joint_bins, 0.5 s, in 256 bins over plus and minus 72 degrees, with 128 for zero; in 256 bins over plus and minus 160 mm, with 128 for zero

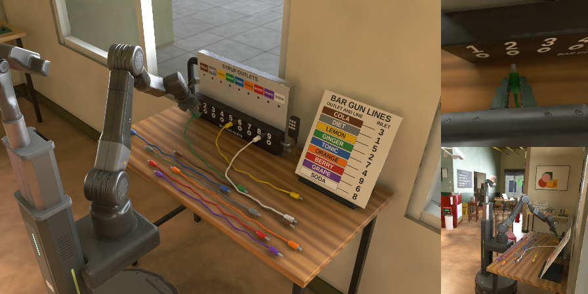R joints -29 42 81 -27 33 49, 673 214 61, 50 0 -86, 0 -100 -1, 16. Torso joints 334. Base. Camera -513 -1095 1061, 59 58 -56, 70 -72 0

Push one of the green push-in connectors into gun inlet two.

129 130 124 128 130 128 1 128 128 128 128
